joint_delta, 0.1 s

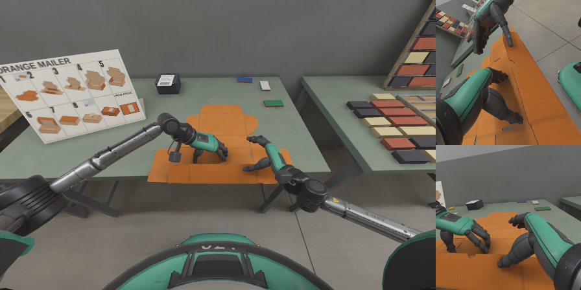R joints -2 66 -39 135 -35 -32 131, 398 -105 914, 40 68 -62, 91 -23 33, 96, tips 9 -6 124, 21 105 124, 4 106 126, -13 107 122, -28 104 102. L joints 42 39 -56 105 74 -63 -36, 412 32 855, 1 -2 -100, -11 99 -3, 96, tips 16 10 123, 21 -106 124, 5 -106 125, -13 -107 122, -28 -104 102. Torso joints 292. Base. Head 0 48. Camera 110 0 1339, 61 0 -79, 0 -100 0

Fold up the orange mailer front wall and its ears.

R379519531541264453608500t496500499i500500500m500500500r500500500l500500500 L501495490489492491502490t501498501i500500500m501511502 B500500500
